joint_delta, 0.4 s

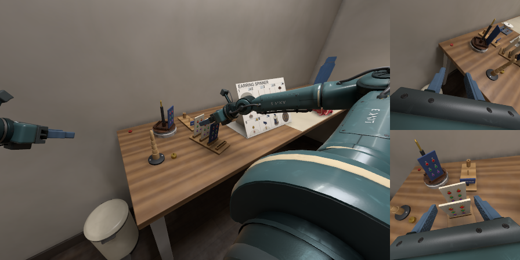R joints 29 114 -47 109 -74 14 -1, 460 -526 986, 82 2 -58, 3 -100 0, 87. L joints 70 3 -28 60 -119 74 -29, 669 -24 1041, 40 -72 -57, -87 -49 0, 45. Torso joints 328. Base. Head -45 31. Camera 93 -64 1280, 61 -61 -51, -71 -70 0

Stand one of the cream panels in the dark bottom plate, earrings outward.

R500500500500500500500457 B500500500 E501500
